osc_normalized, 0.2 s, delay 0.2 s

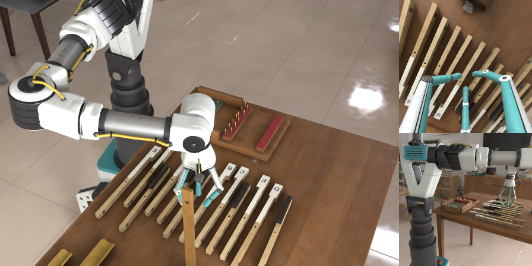R 434 -469 791, 0 0 -100, -99 15 0, 35, tips 0 -17 200, 23 14 200, -23 14 200. Base. Camera 728 -1265 1764, -26 71 -66, 94 33 -2

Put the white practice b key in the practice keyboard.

[-0.003, -0.003, -0.061, 0.000, 0.000, 0.000, 0.60, 0.000, 0.000, 0.000, 0.000, 0.000, 0.000, 0.000, 0.000, 0.000, 0.000, 0.000, 0.000]
